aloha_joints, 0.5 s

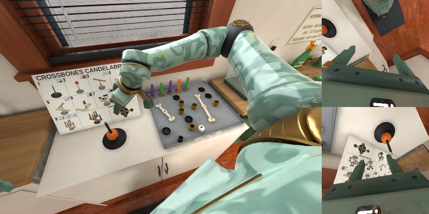R joints 109 44 -101 122 -130 76 32, 500 -115 211, 40 24 -89, -50 86 1, 63. L joints 102 62 -75 136 147 -126 146, 352 240 262, 0 0 -100, -45 89 0, 110. Torso joints 278. Base. Head -37 48. Camera 154 -47 552, 54 -40 -74, -60 -80 0
[1.776, 1.088, -1.306, 2.373, 2.569, -2.195, 2.549, 1.00, 1.901, 0.763, -1.757, 2.122, -2.265, 1.329, 0.553, 0.57, 0.278, 0.000, 0.000, 0.000, -0.639, 0.833]

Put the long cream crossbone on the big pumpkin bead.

[1.773, 1.087, -1.307, 2.373, 2.565, -2.194, 2.549, 1.00, 1.929, 1.122, -1.846, 2.288, -2.342, 1.383, 0.609, 0.57, 0.279, 0.000, 0.000, 0.000, -0.638, 0.834]
